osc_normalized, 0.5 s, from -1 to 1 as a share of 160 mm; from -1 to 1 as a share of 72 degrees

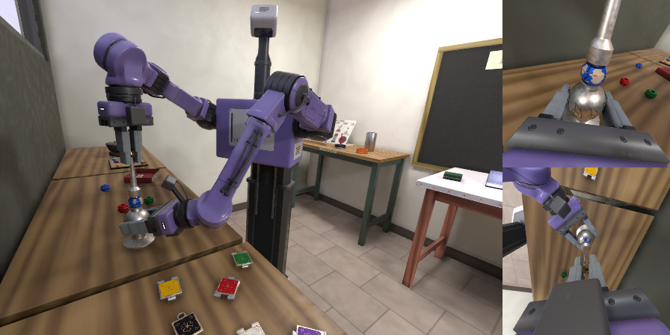R 586 -73 217, 0 0 -100, 99 -11 0, 14. L 587 -77 55, 30 -92 -26, -95 -31 0, 59. Base. Camera 913 399 343, -86 -43 -26, -46 89 4

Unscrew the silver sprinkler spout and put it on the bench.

[-0.001, -0.001, -0.001, -0.002, 0.005, 0.814, 1.00, 0.000, 0.000, 0.000, 0.000, 0.000, 0.000, -0.04, 0.000, 0.000, 0.000]
